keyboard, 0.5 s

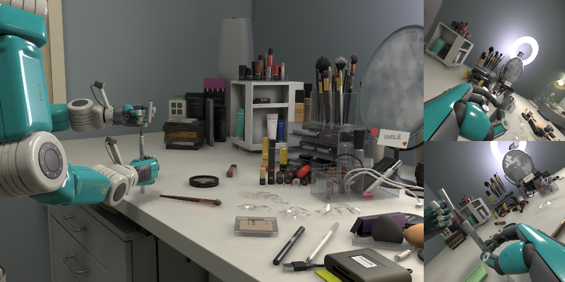R -144 197 923, -25 0 97, 97 0 25, 5, tips 10 22 82, 16 37 82, 5 37 83, -6 28 38, -14 27 34. L -132 100 969, 75 0 -67, -67 0 -75, 1, tips 12 -21 72, 13 -35 73, 4 -29 44, -6 -28 39, -14 -27 35. Camera 1008, 0 16 99, 100 0 0

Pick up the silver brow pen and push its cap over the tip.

R> x5 L> a8 r3 s23 i1 l3 x1
